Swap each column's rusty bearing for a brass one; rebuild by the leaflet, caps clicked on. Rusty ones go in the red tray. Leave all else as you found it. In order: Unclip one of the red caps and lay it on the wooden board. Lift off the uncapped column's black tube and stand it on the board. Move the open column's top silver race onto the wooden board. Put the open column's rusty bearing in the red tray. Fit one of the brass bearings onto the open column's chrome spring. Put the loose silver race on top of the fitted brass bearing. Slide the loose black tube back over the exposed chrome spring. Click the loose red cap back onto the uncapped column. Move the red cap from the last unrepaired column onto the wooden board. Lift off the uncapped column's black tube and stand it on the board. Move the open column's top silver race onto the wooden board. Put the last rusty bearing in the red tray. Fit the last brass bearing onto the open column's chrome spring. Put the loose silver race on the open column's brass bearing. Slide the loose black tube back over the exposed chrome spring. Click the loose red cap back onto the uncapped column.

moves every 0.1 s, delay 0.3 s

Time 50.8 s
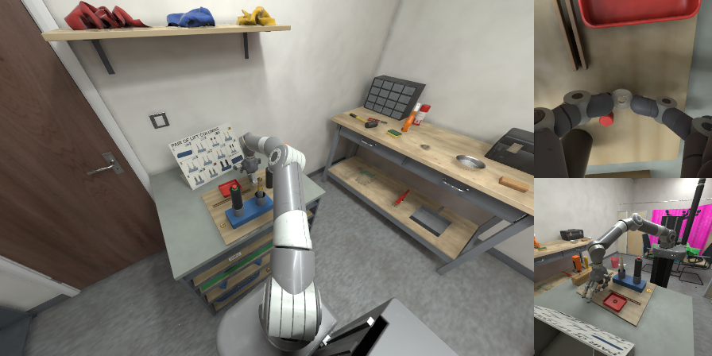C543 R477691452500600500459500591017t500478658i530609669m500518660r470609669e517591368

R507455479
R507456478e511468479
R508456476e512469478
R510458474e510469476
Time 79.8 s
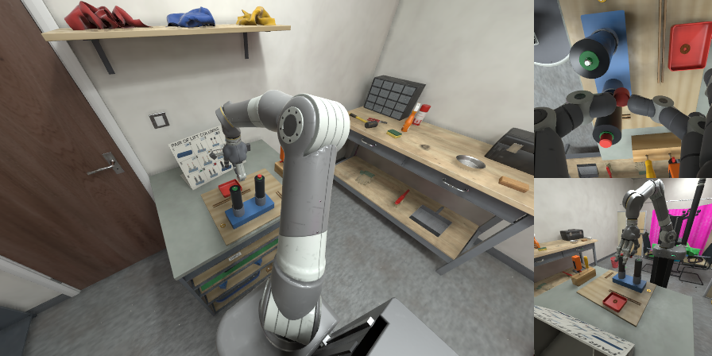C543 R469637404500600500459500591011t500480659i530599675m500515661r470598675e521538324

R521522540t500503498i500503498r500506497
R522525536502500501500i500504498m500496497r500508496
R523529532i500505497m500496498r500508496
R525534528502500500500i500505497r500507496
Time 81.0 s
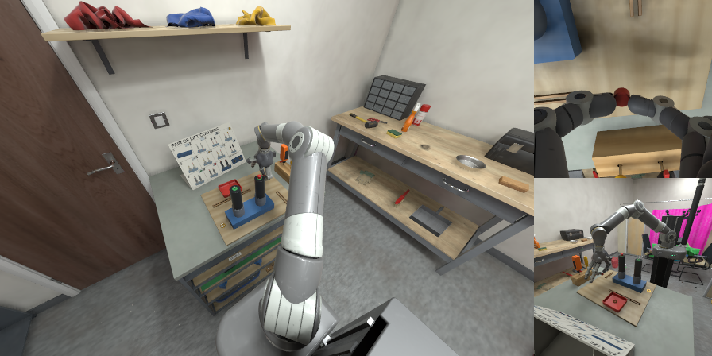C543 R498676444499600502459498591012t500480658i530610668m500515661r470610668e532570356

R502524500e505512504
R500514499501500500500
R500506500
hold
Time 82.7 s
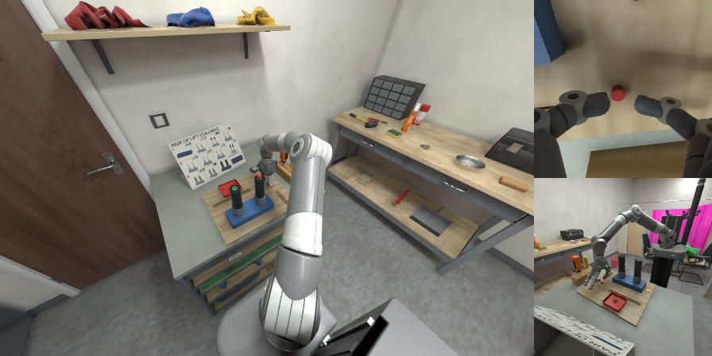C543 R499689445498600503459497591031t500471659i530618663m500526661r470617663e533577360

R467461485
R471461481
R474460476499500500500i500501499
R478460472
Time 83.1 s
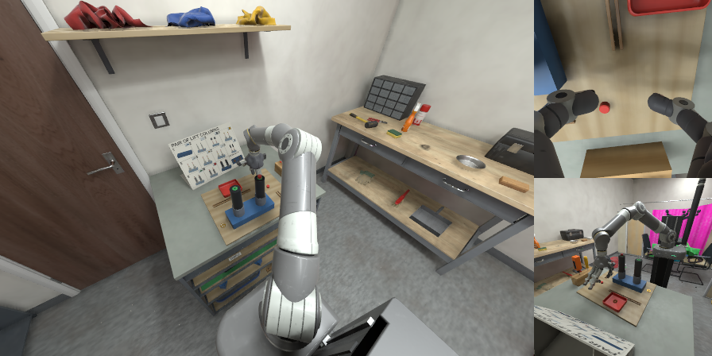C543 R482676443499600503459497591055t500461663i530624657m500539666r470622659e524572358

R483462468t500499501
R486464464
R489467460498500500500
R492470457e504473469
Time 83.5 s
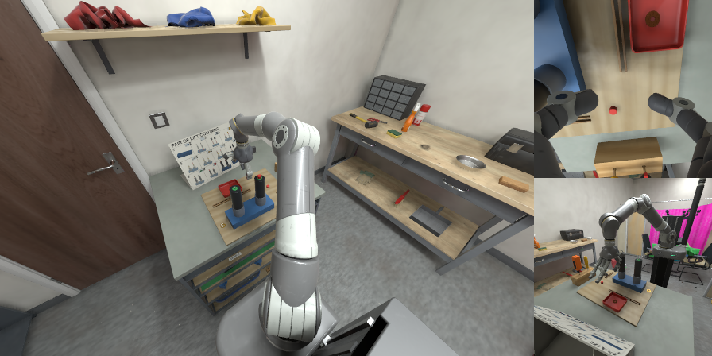C543 R470658433499600502459498591055t500460663i530623658m500539666r470624657e519560350

R496475454e505474466
R498480452e503474462
R499486452e501476462
R500493454498500499500
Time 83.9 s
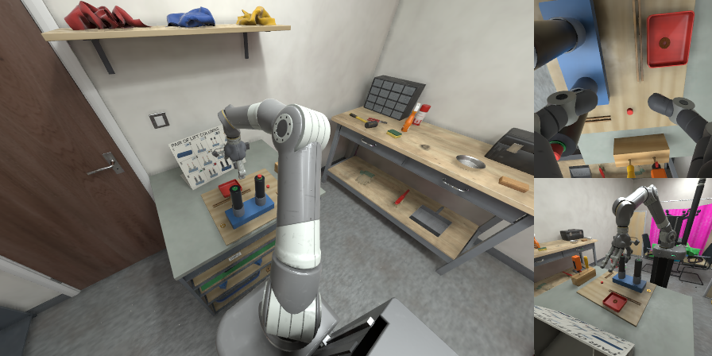C543 R465643416499600502459498591056t500460664i530623658m500539666r470624657e520547336

R502501466
R502506479
R501505491
hold
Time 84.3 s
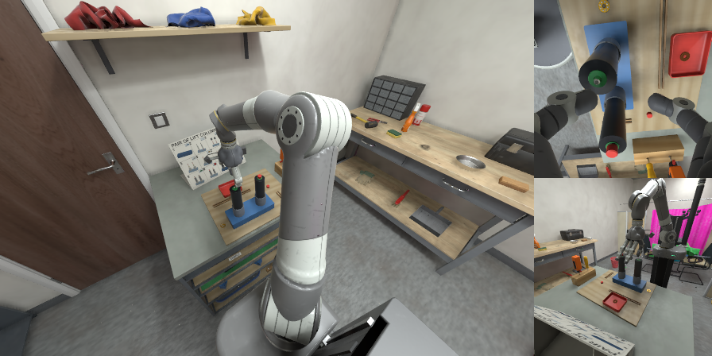C543 R464637395500600501459499591056t500460664i530623658m500539666r470624657e520535319

hold
R500500500
R500501499
R500507499
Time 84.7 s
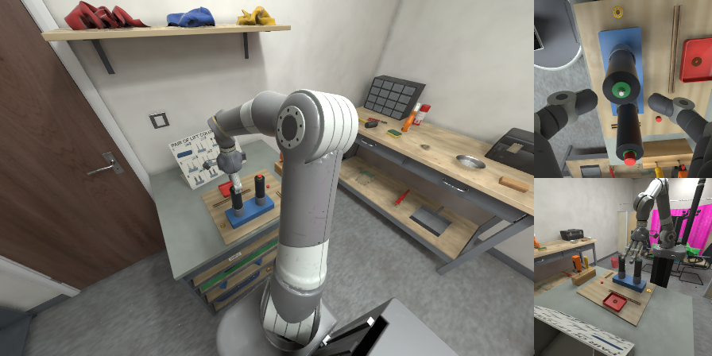C543 R465638389500600500459500591056t500460664i530623658m500539666r470624657e520534314

R500514500
R500518501
R501519500
R501519500
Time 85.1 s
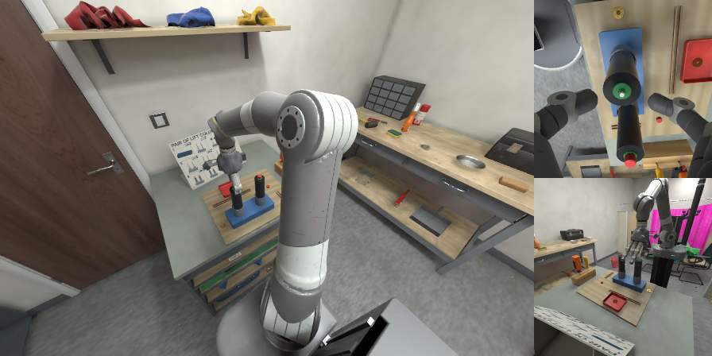C543 R465639389500600500459500591056t500460664i530623658m500539666r470624657e520534315

R500517500
R500513500
R500508500
hold
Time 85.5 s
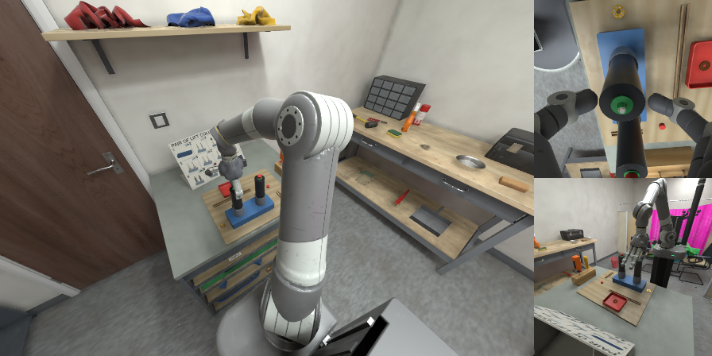C543 R465648389500600500459500591056t500460664i530623658m500539666r470624657e520536319

R500501500
hold
hold
Rt500502497m500496494
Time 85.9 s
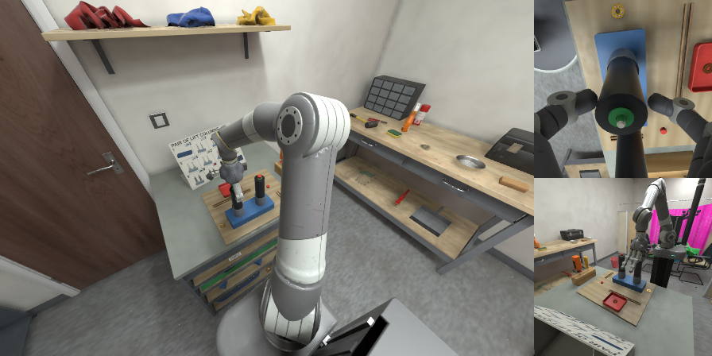C543 R465652389500600500459500591056t500460664i530623658m500539666r470624657e520537321

Rt500512494m500488494
Rm500488495
Rt500504499m500501500
Rt500501501i500499500m500493497r500498501
Rt500508499i500496503m500483493r500495505
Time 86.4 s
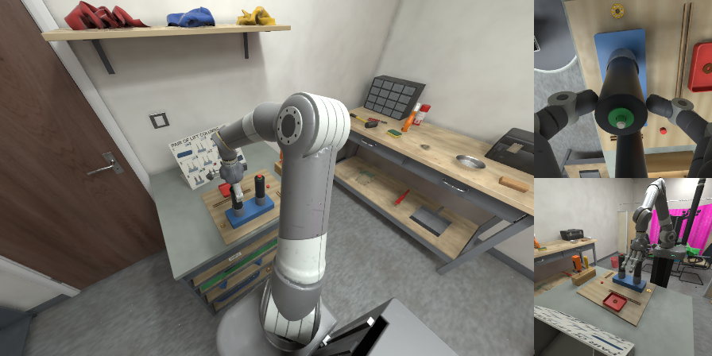C543 R465652389500600500459500591048t500463662i530623658m500534662r470624657e520537321

Rt500513497i500493506m500475489r500493506
R500499500t500514496i500494505m500479491r500492506
R500498500t500516491i500495504m500476488r500492506
R500493500t500517489i500495503r500492506
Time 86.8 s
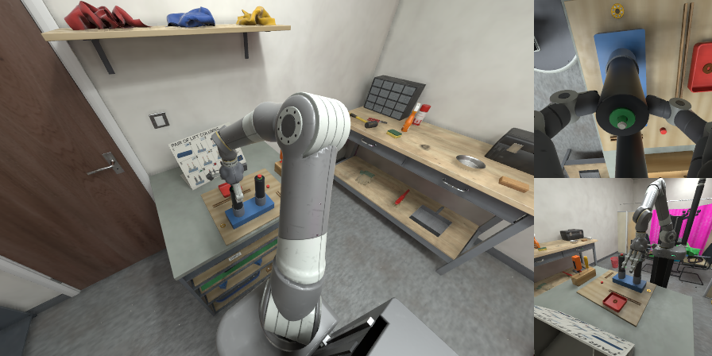C543 R465652389500600500459500591044t500464662i530619662m500531661r470622659e520537321

R500486500i500496503r500492505
R500477499t500516491i500498501r500492505e502495490
R500470499r500492505
R500460500r500492505
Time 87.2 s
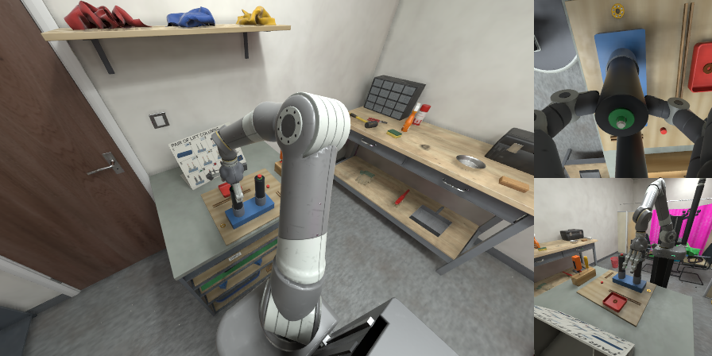C543 R465651389500600500459500591042t500465660i530610669m500531660r470613667e520536320

R500453500
R500451500
R500451500
R500453500
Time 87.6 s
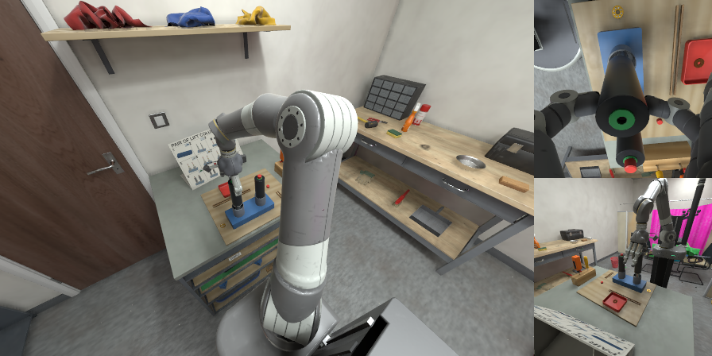C543 R465639389500600501459500591042t500465659i530604673m500531660r470603673e520533314

R500457500
R498469502
R493482506e502504511
R483495514
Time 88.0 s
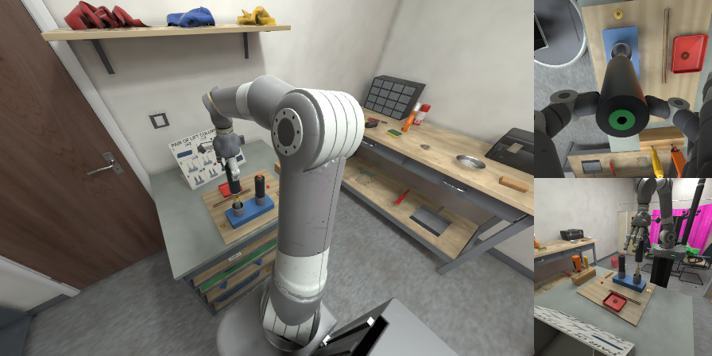C543 R465615389500600501459499591042t500465659i530603673m500531660r470599675e517530305

R474505521500500500500
R468516524
R467525525
R468532524501500501500
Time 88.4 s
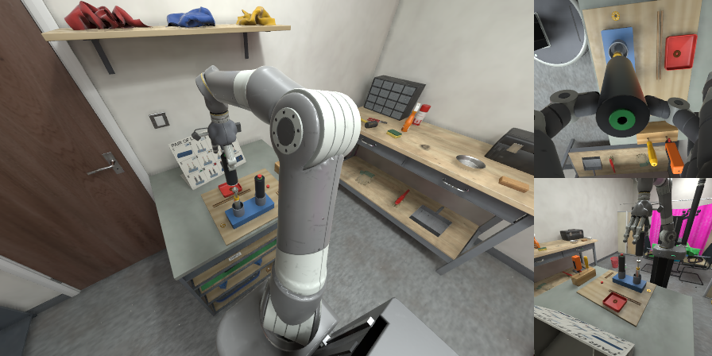C543 R461608392500600500459500591042t500465659i530603673m500531660r470599675e517532311

R471537522502500501500
R474539520e488523531
R475540519
R475541520
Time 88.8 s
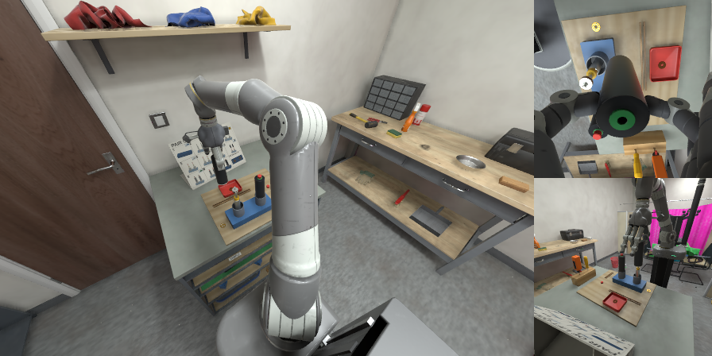C543 R447619403500600500459500591042t500465659i530603673m500531660r470599675e512541329

R475540520502500501500
R475539520
R474538519
R475538519502500501500
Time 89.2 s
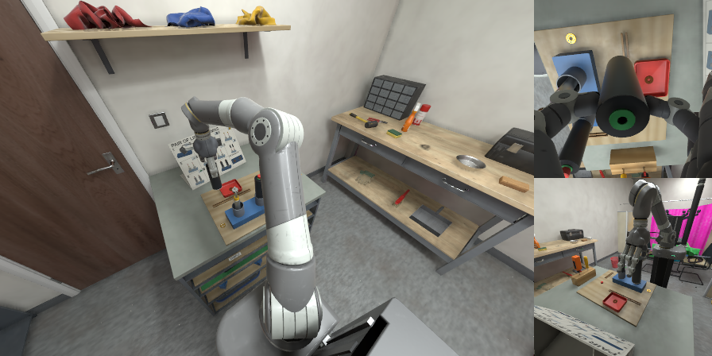C543 R436638411500600500459500591042t500465659i530603673m500531660r470599675e505553343

R478535517e484530518
R486526512e491523513
R493518507e496512506
R497507502e500504502
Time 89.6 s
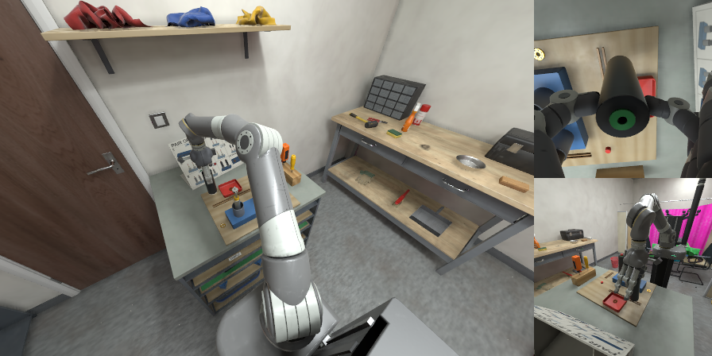C543 R424656420500600501459499591042t500465659i530603673m500531660r470599675e495566352

Re502499499
R501498500501500501500
R501498500
hold
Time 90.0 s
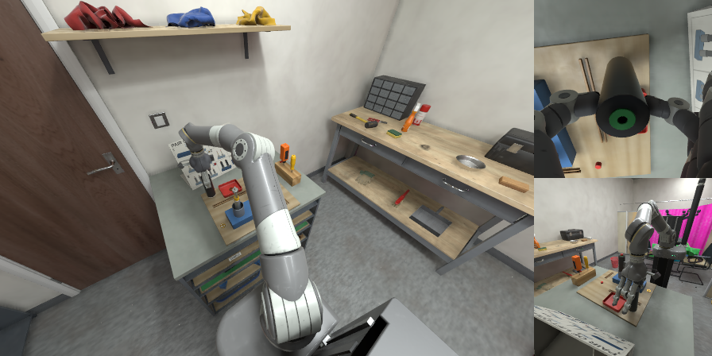C543 R420665424500600502459498591042t500465659i530603673m500531660r470599675e491574357

hold
hold
R500505500500500501500
R501511500500500502500
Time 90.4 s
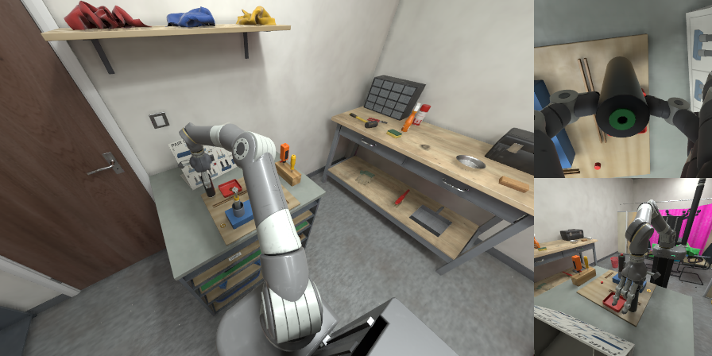C543 R420665424499600503459497591042t500465659i530603673m500531660r470599675e492574356

R501512500
R500509500500499502500
R500507499
R501505500
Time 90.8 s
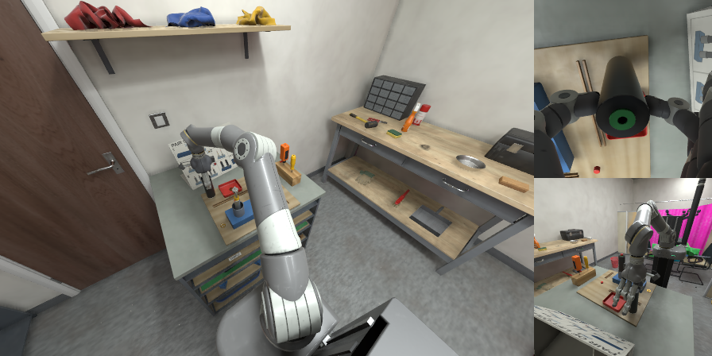C543 R420668424497600503459496591042t500465659i530603673m500531660r470599675e493574357

hold
Rt500515494i500505497m500475487
hold
hold
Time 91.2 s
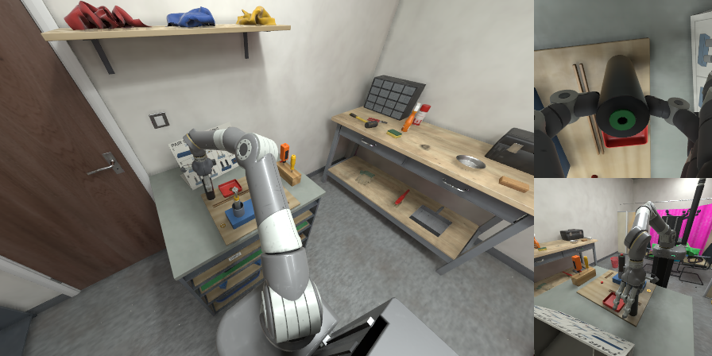C543 R420672424496600503459495591042t500465659i530603673m500531660r470599675e493576358

R501501500t500508497i500501500m500487495
Rt500501500i500497502m500500501
Rt500499500m500501500
R500501500t500497500m500502500
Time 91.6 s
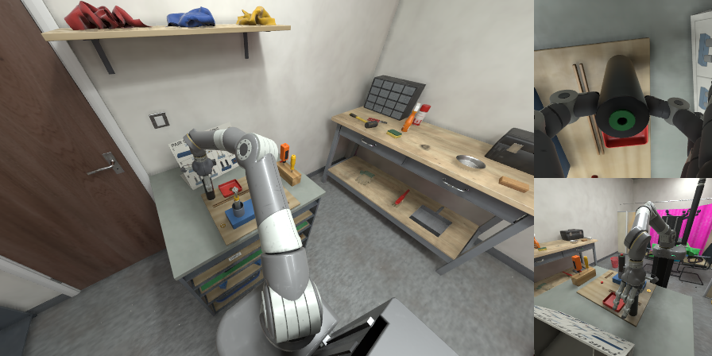C543 R420672424496600503459495591042t500465659i530607671m500530660r470599675e494576358

Rt500496501m500502500
Rt500495505i500505497m500506506r500507496
Rt500495507i500508494r500514491
Rt500498504i500514490r500515491
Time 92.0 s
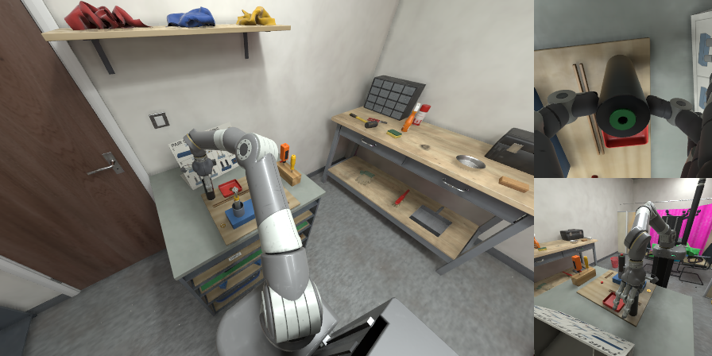C543 R420672424496600503459495591048t500462659i530604673m500533661r470599675e494576358

Rt500501501i500511492m500500501r500514490
Rr500512490
R500495499i500509492r500509492
R500486499i500506495r500506495
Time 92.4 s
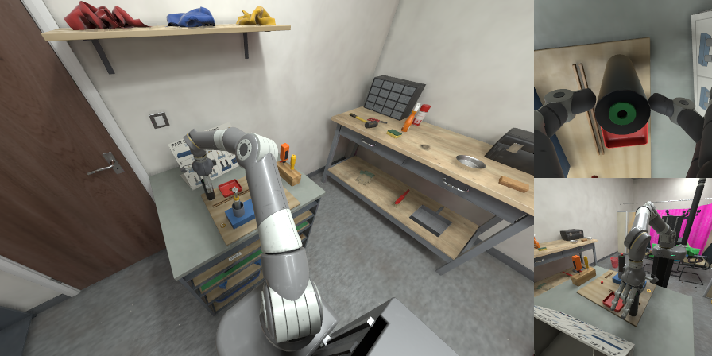C543 R420672424496600503459495591058t500458665i530612668m500539666r470613667e494576358

R500478500i500506494
R500472500t500500499r500502499
R503470498499500499500i500502498
R509471494i500503497
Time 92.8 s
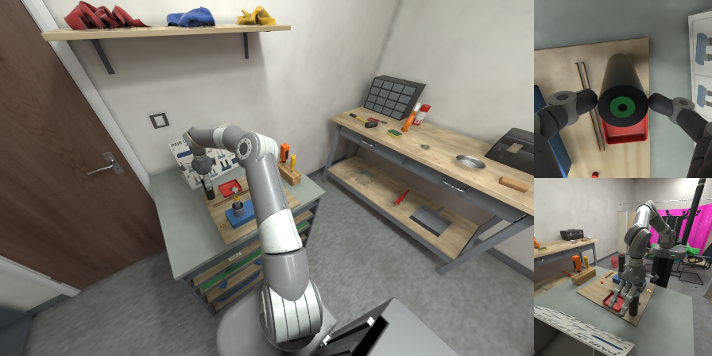C543 R420668424496600503459495591056t500459665i530622659m500539666r470624658e494574358

R517471488499500499500i500503497
R525469481498500499500i500505496
R530470476498500498500e526471481
R533474473498500498500i500505496
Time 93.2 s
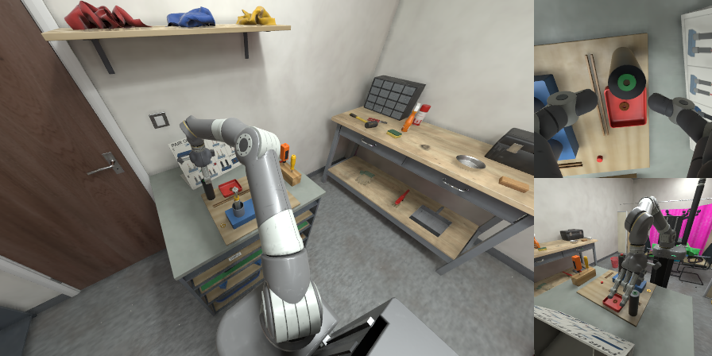C543 R423655422496600502459496591055t500460664i530621661m500539666r470624658e495569354

R535479472497500498500
R537483471497500498500
R538487471497500498500
R538490470e523477471
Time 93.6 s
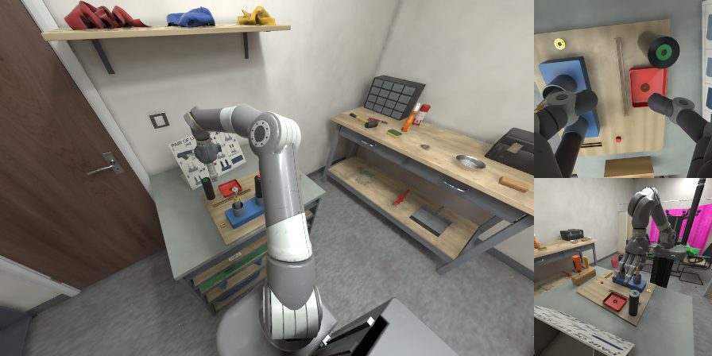C543 R436643411498600501459499591056t500460664i530624658m500539666r470623658e506555345

R537493470497500498500
R536496472
R529500477497500499500
R520503484
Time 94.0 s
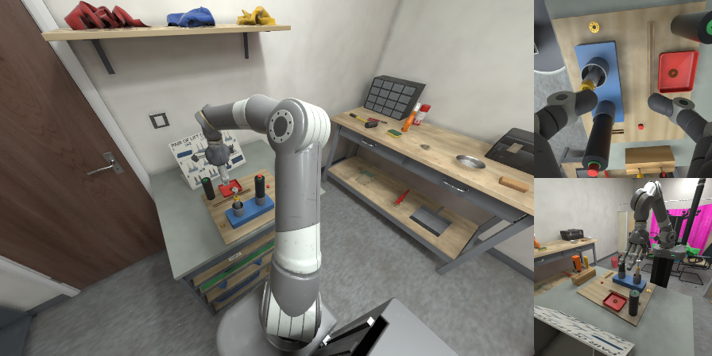C543 R455637396501600498459502591056t500460664i530625657m500539666r470623658e518541328

R512504491498501499500
R505502497
hold
hold
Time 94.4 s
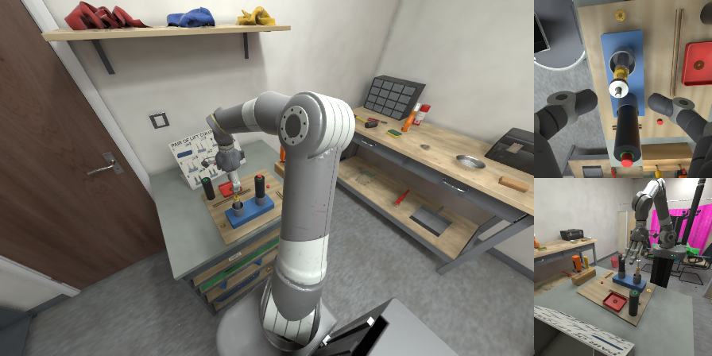C543 R464638389501600496459504591056t500459664i530625657m500539666r470623658e521536320

R500505500t500502498m500496494
R500511499t500512494m500488493
R500514499m500489495
R500513500m500490498
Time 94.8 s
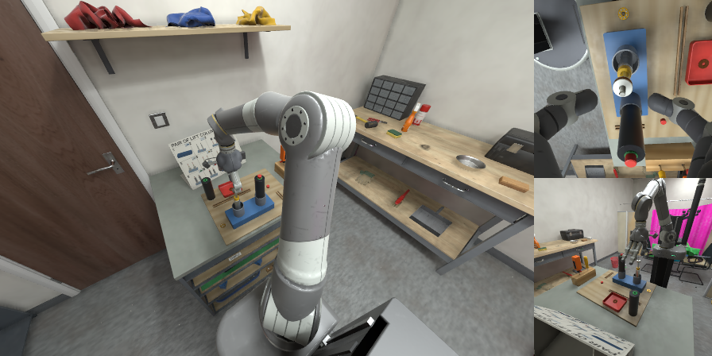C543 R465638389502600495459505591055t500460664i530625657m500538666r470623658e522536319

R500510500m500495500
R500506500t500502500m500497500
R500503500t500503501
Rt500505500i500499501m500498499r500501499
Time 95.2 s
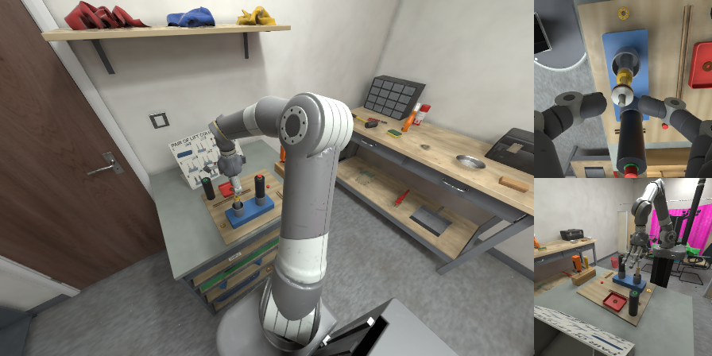C543 R465644389502600495459506591031t500471657i530625657m500526660r470623658e522537321

Rt500502500i500499500m500499500
Rt500501499i500499501m500496498
Rt500503500i500501499m500496500r500502498
Rm500496501
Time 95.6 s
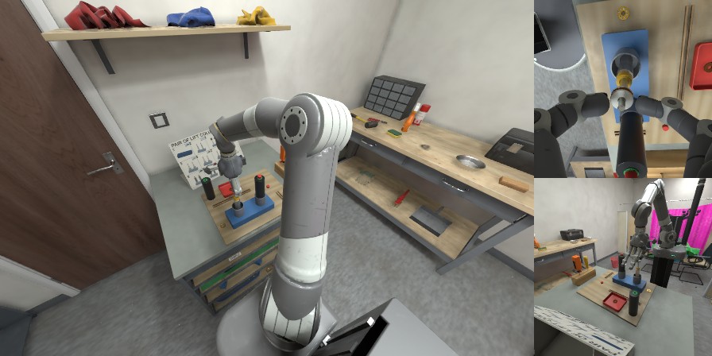C543 R465645389502600495459505591026t500474658i530625657m500523660r470623659e522537322

Rt500504500m500497501
Rt500504500m500496500
Rt500500499i500499501m500498499r500502498
Rt500501498i500494505m500495497r500498501
